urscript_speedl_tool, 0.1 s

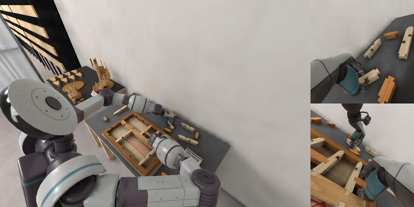R 13 1017 685, -1 100 1, 70 0 72, 26, tips 20 34 153, 34 80 155, 9 81 154. L 81 1039 959, 0 100 0, -90 0 -43, 19, tips 22 -39 153, 34 -78 155, 9 -78 155. Base. Camera 1848, -4 63 78, 100 6 0

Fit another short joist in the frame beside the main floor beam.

speedl(in_tool([-0.002, 0.010, -0.071, 0.00, 0.00, 0.00]), a=5) # right
rq_move(182) # right
set_thumb([0.000, 0.000, 0.000]) # right
set_index([0.000, 0.000, 0.000]) # right
set_middle([0.000, 0.000, 0.000]) # right
speedl(in_tool([0.000, 0.000, -0.014, 0.00, 0.00, 0.00]), a=5) # left
rq_move(246) # left
set_thumb([-0.007, 0.019, 0.009]) # left
set_index([0.000, 0.000, 0.000]) # left
set_middle([0.001, -0.009, -0.005]) # left
set_base([0.000, 0.000, 0.00])
